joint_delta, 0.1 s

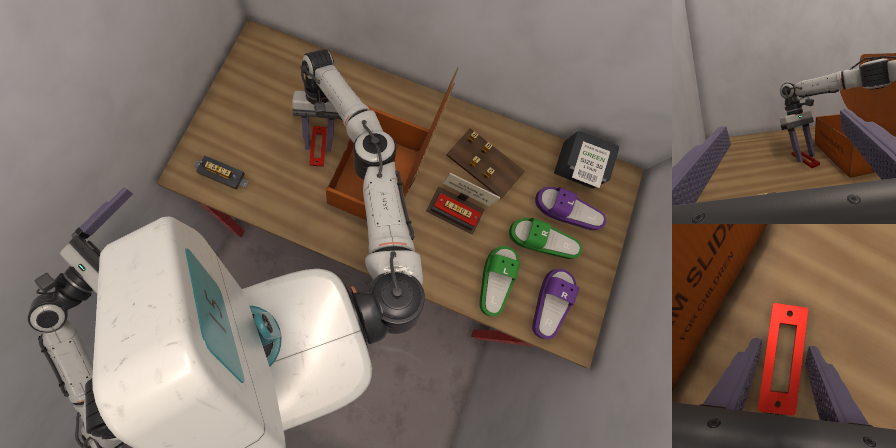R joints 75 18 -88 27 -82 96 -148, 539 -249 836, -36 15 -92, 40 92 0, 52. L joints -16 31 25 135 109 -59 139, 384 166 1122, 51 -86 0, -85 -51 14, 128. Torso joints 399. Base. Camera 54 -131 1940, 22 -8 -97, -33 -95 0

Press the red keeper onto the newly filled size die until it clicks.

R500498500497500500499460 B500500500
